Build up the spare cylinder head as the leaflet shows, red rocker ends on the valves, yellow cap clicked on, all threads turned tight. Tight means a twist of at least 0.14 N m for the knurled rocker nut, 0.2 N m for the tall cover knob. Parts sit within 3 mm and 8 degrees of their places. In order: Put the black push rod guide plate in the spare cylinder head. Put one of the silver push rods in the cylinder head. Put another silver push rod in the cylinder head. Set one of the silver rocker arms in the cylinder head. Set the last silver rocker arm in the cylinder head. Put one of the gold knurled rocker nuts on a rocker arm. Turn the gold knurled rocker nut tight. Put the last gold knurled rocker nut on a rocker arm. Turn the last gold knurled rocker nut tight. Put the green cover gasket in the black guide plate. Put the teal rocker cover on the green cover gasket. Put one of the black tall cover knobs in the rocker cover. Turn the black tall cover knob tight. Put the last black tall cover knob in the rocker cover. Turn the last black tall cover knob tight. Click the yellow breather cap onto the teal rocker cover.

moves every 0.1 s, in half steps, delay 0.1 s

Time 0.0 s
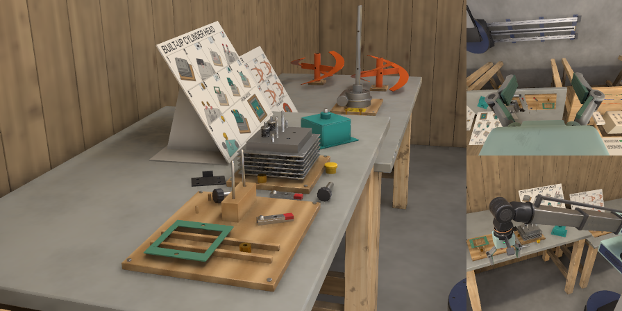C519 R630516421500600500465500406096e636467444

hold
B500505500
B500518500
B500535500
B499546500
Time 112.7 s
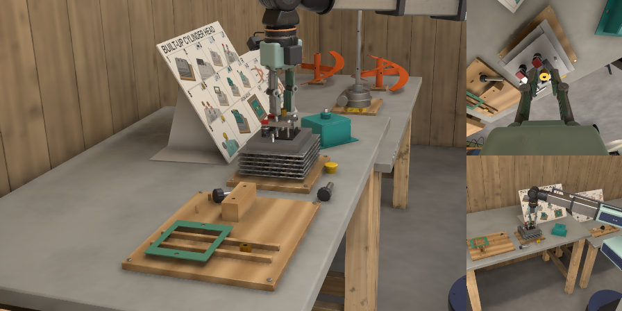C519 R526579563500600500567500574025e548524574

R500500500500370500500
R500500500500396500500
R500500500500432500500
hold
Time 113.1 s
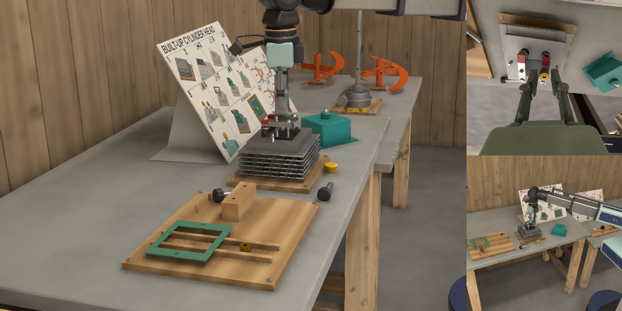C519 R526579563500600501506499600025e548524573

hold
R500500500500496500475
hold
hold
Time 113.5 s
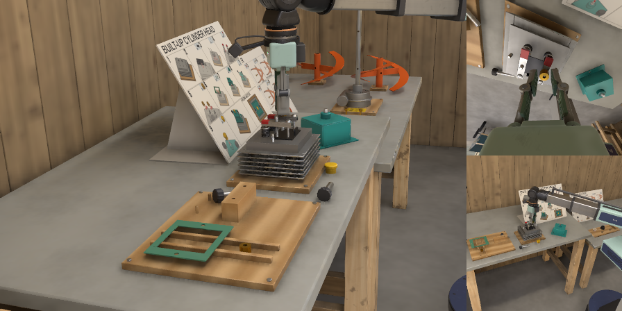C519 R526579563500600501496499600025e548524573

hold
hold
hold
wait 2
R500500500498516500500
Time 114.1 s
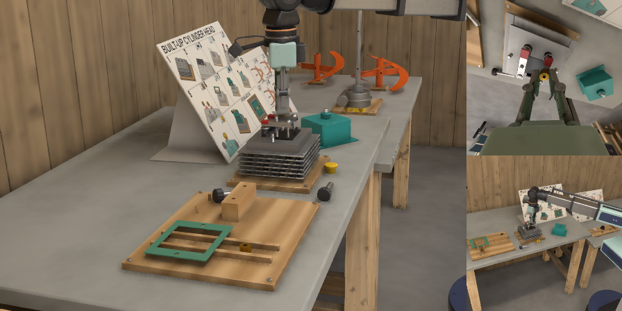C519 R526579563500600501496499600017e548524573

R500500500500536500500
R500500500500572500500
R500500500500604500500
R500500500500626500500
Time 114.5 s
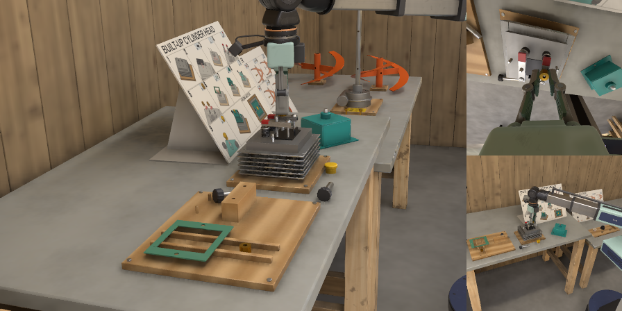C519 R526579563500600500519500598017e548524574

R500500500500638500500
R500500500500642500500
R500500500500642500500
R500500500500642500500
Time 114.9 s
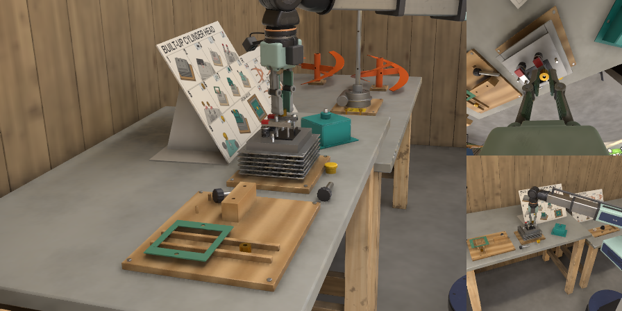C519 R526579563500600500585500553017e548524574

R500500500500644500500
R500500500500644500500
R500500500500644500500
R500500500500644500500
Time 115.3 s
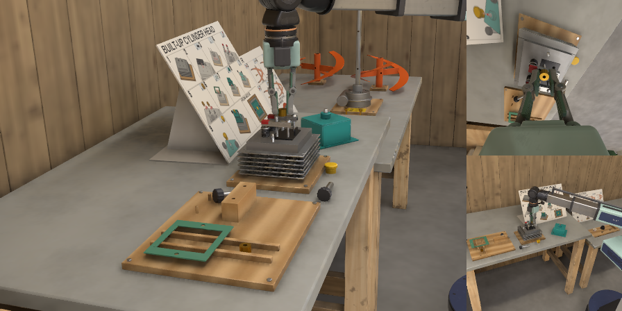C519 R526579563500600500599500489017e548524574

R500498500500644500500
R500498500502644500500
R500498500502642500500
R500498500500642500500
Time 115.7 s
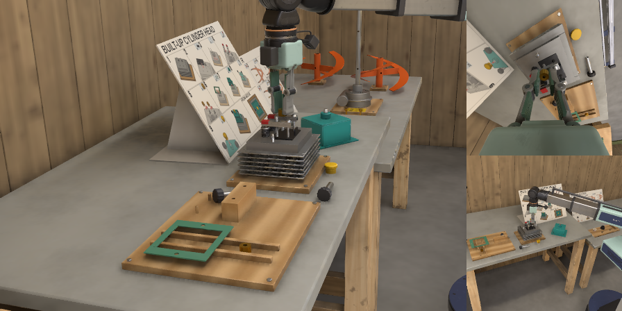C519 R526579563500600500556500417017e548524574

R500498500500644500500
R500498500500644500500
R500498500500644500500
R500498500500644500500
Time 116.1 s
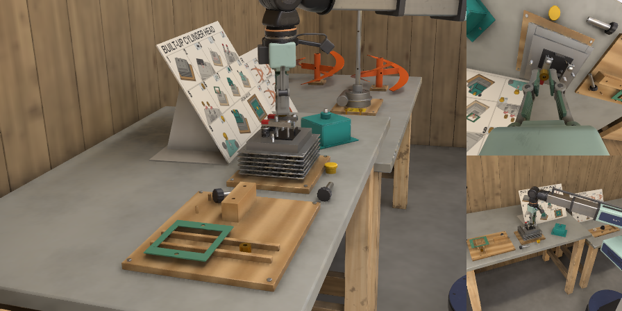C519 R526579563500600500482500402017e548524574

R500498500500644500500
R500498500500644500500
R500500500500644500500
R500500500500644500500
